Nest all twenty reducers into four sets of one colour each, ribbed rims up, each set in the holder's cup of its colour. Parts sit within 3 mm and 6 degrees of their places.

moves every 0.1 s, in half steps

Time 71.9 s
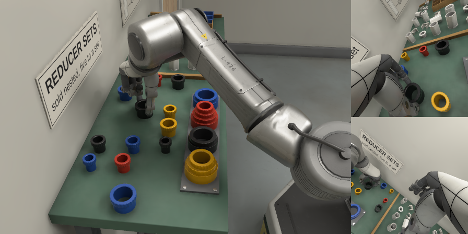C537 R520536447500600500400500501104t509490633i525612635m507613635r489613631e559503531 L479607407500600500548500412028t514481634i516419635m507453580r489457571e557582334

Lt501483497i502519496m500500497r500500497
Lt502475494i503525493
Lt502475494m501500497r500500497
L502494502t502474494i503525493m500500497r500500497
L502476502t502475494m500500497r500500497
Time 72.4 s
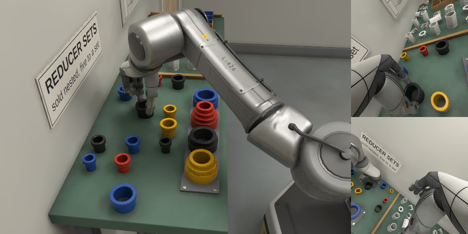C537 R520536447500600500400500501104t509490633i525612635m507613635r489613631e559503531 L479606407500600500548500412025t514478634i517422635m507453575r489457567e557582334

L506456497t502474494m500500497r500500497
L522444483t502474494m500500497r500499497
L540442467t502474494m500500497r500499497
L560454448t502474494m500500497r500499497
L573470437t502474494m500500497
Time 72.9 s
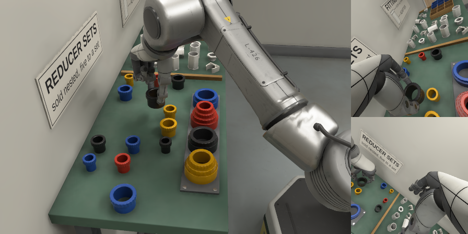C537 R520536447500600500400500501104t509490633i525612635m507613635r489613631e559503531 L489594398499600500548500412024t514478634i517422635m507453570r489455562e560578326

L580486430t502474494m500499497r500499498
L580496430t502474493r500498499
L580504432t502474493m500499499
L577510436t502474493
L558512451t502475494
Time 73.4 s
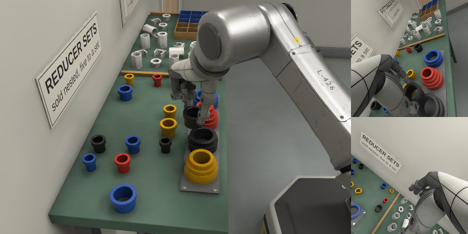C537 R520536447500600500400500501104t509490633i525612635m507613635r489613631e559504531 L509594380499600500548501412025t514478634i517422635m507451568r489453560e578580306

L539510469t502475494
L518506486t502475494
L508502497t502475493
Lt502475493
Lt502475494
Lt502475494
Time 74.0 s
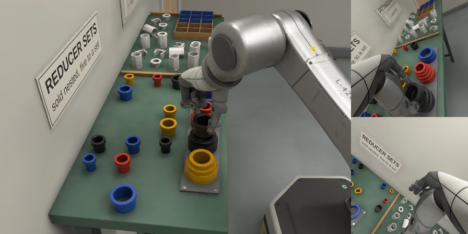C537 R520536447500600500400500501104t509490633i525612635m507613635r489613631e559504531 L512596377500600500548500412025t514478634i517422635m507451568r489453561e583580302

L502504502500492500500t502475494
L500510502500484500500t502475494
L502514502500474500500t502475494
L502516502500468502500t503475494
L502518502500470502500t503474493
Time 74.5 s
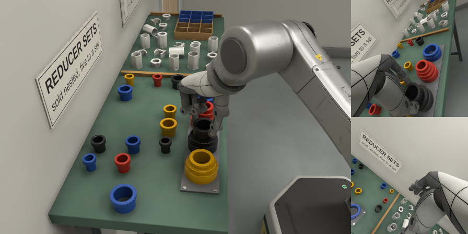C537 R520536447500600500400500501104t509490633i525612635m507613635r489613631e559504531 L512598377500600500560500420025t514478634i517422635m507451568r489453561e585583301

L502520502500478500500t502481496i502519496
L502514502500488500500t500493499i500507499
L502508502t500501500i500500499
Li500500499
Lt500501500i500499500
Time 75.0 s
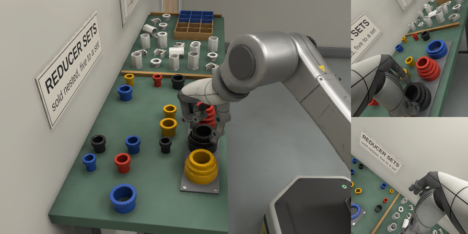C537 R520536447500600500400500501104t509490633i525612635m507613635r489613631e559504531 L512602377500600501571500429028t514480634i517421635m507451568r489453561e587585302

hold
Lt499502500i500498501
Lt499505500i500495500m500501504r500501503
L502496502t500504500i500495500m500501506r500501506
L500480502t500501500i500497500m500500506r500501506
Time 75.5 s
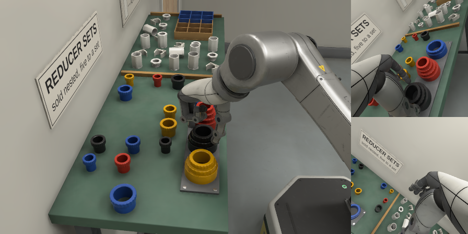C537 R520536447500600500400500501104t509490633i525612635m507613635r489613631e559504531 L512602377500600501571500429034t513484634i517415635m507452571r489454564e587585302

L497462504498502500500t500497500i499502500m500500509r500502508
L478462517498508500500t501496500i500503500r500502505e458486523
L454474534500514500500t501488499i501511499m500501502r500501501
L431494549500522500500t500498500i500502500m500500501r500500501
L422510554500524500500
